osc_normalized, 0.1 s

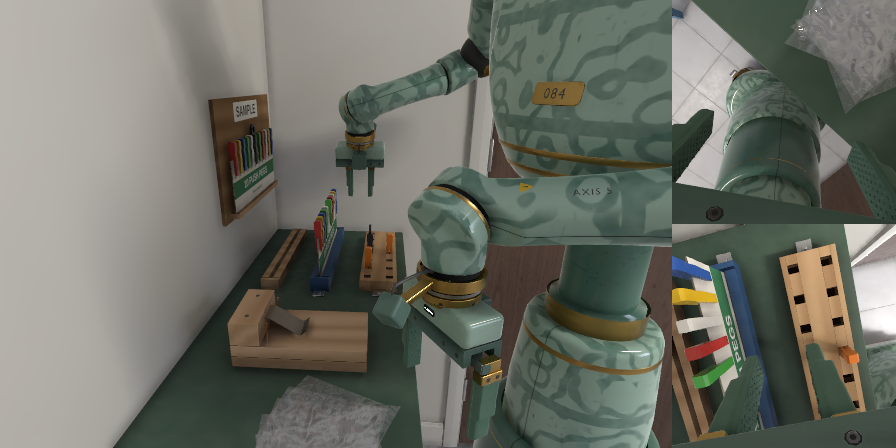R 111 -537 995, -12 -22 -97, -87 50 -1, 36. L 284 26 914, 0 0 -100, 0 -100 0, 110. Base. Camera 535 325 1245, -36 -87 -33, -92 39 -2

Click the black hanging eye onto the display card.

[-0.008, 0.073, -0.085, 0.000, 0.000, 0.000, 0.34, 0.000, 0.000, 0.000, 0.000, 0.000, 0.000, -1.00, 0.000, 0.000, 0.000]
